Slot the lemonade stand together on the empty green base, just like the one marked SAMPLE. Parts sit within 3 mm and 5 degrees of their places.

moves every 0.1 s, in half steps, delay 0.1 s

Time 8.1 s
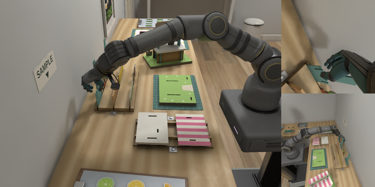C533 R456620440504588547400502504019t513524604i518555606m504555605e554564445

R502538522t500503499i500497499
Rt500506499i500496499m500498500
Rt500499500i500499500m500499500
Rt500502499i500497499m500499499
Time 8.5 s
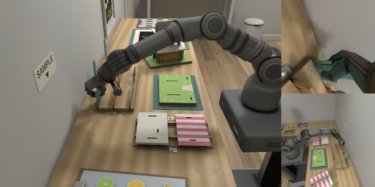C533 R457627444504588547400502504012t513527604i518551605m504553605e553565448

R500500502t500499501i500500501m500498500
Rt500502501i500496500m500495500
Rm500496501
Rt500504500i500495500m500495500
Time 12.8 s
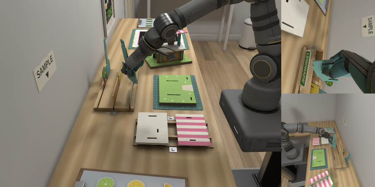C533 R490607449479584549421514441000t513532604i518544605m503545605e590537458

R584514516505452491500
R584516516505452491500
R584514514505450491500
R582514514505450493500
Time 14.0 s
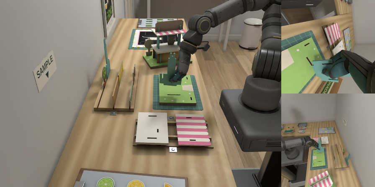C533 R530618454456584531490529405000t513532604i518544605m503545605e621552490

R514536503502490498500
hold
hold
hold
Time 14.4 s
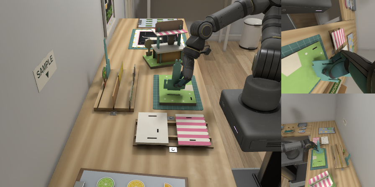C533 R533623455454584528497530405000t513532604i518544605m503545605e623556492

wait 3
R498500500
hold
R498502500
hold
hold
R498500500
hold
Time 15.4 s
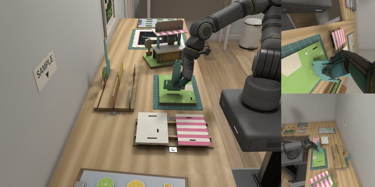C533 R532624455455584528497530405000t513532604i518544605m503545605e623556492

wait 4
Ri499493497
hold
R500506496498500498500
R501512492496500498500
R501514488
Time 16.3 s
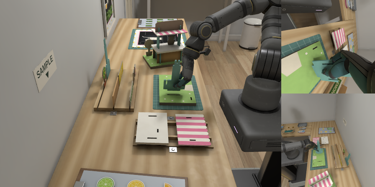C533 R532624455455585528497530405000t513532604i518544605m503545605e623556492

R501512486
R499508486
R499506486
R499506486
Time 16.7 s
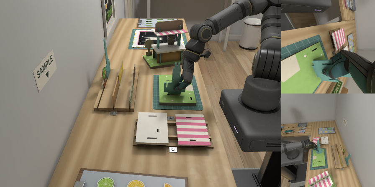C533 R533626453455585527497529404000t513532604i518544605m503545605e621555492

R499506488498500500500
R498502496486500499500
R499500508470500501500
R500498518456500500500
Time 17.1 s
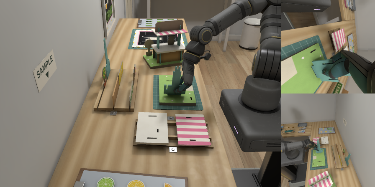C533 R533627451455586526497527404000t513532604i518544605m503545605e620555493

R500498524450500501500
R498500524450500501500
R498502524452500501500
R500504518464500502500
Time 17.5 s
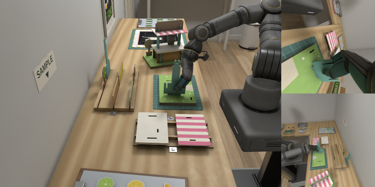C533 R533626453454589503497502400000t512532604i518544605m503545605e625570501

hold
hold
hold
hold
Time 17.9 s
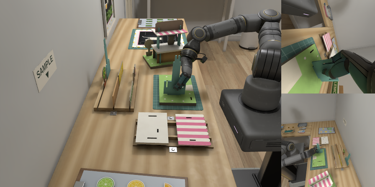C533 R533627455453588489497486401000t512532604i518544605m503545605e628580504

R498500500498500498500
R498502502496500498500
R498504502
R498504502496500500500
R498504500496500500500t503509497
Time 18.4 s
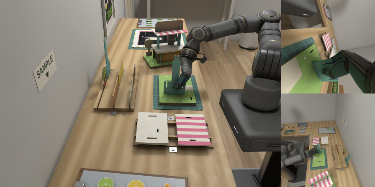C533 R533627455454588488497485401000t512532604i518544605m503545605e628580505

R498504500494500499500
R498504502
R500504502496500498500
hold
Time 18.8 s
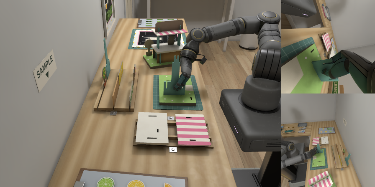C533 R533628455454588486497482402000t513532604i518544605m503545605e628582505

R500502500t501507498i499495498m500497499
R498502500498500500500t501502499i500498499m500499499
Rt500499500i500501500m500501500
Rt501499500i500501500m500502500
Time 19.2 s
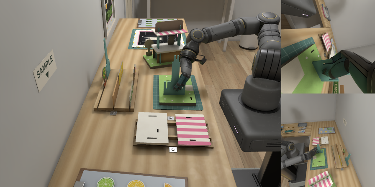C533 R533628455454587485496481402001t513532604i517544605m503545605e628583505

Rt501498500i500502500m500502500
Rt501498500i500503500m500503500
Rt500495500i500507500m500506500
hold
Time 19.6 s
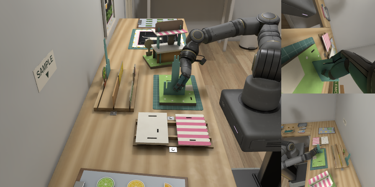C533 R533628455454587484497481402006t513529604i517547605m503548605e628583505

Rt500498500
hold
hold
hold
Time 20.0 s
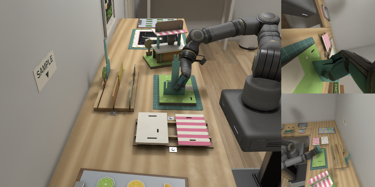C533 R533628455454587484497481402014t513526604i517552605m503553605e628583505

R508482501t500497500i500503500m500503500
R519464506
R529444509
R533432513
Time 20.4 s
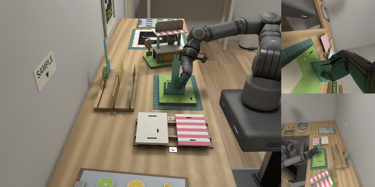C533 R534625456454587484496481402018t513524604i517555605m503555605e630583505

R533416513
R531402511
R521386508
R510374503e503462486
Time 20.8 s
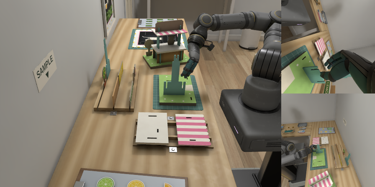C533 R540611458454587485496481402020t513523604i517555605m503556605e636580501

R502364502
R496360500
R488360501500506500500
R474370505500512498500
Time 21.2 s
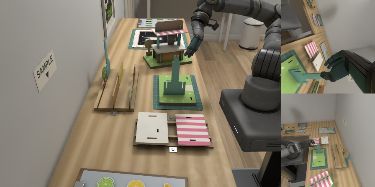C533 R541590458454587485496481402020t513523604i517555605m503556605e636574499

R453406513502524498500
R432452519504536496500
R416500524506544495500
R410530527506548495500
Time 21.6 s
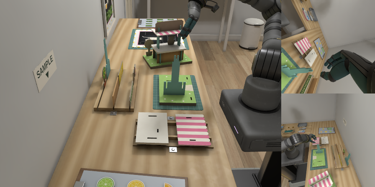C533 R534576461454589492483483403020t513523604i517555605m503556605e631565497

R410548527506548495500e477450470
R408556529506550497500e471448467
R408560529506550497500e464446461
R408560529506550497500
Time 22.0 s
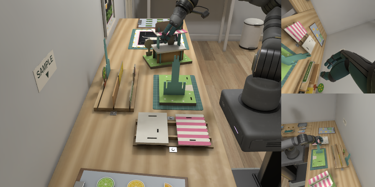C533 R520583466457590507457486411020t513523604i517555605m503556605e626557492

R408560527506548495500
R408560529506548495500
R408562529508548495500
R408562529508550495500
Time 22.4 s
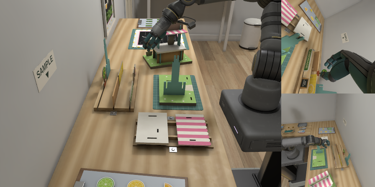C533 R505592471463591520435490425020t513523604i517555605m503556605e617548486

R408560529508550495500
R409558531508550497500
R409554531508550497500
R409552531508550497500
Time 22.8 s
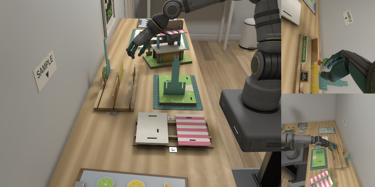C533 R491603476474591532417495445020t513523604i517555605m503556605e602541476

R409546531508548497500
R409542531508548497500
R408534529508548497500
R408528529508548497500
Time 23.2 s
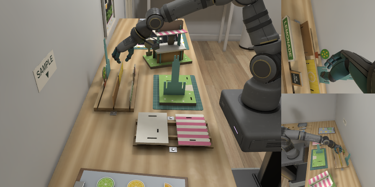C533 R477610481486591540405498469020t513523604i517555605m503556605e585542468

R408518529508548495500
R412512529508546495500
R426506525508540495500
R444504520508530497500
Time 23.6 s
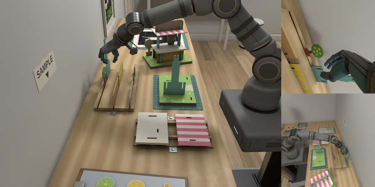C533 R464613486499590544400502494020t513523604i517555605m503556605e568551463

R467502511506518499500
hold
hold
R498500500
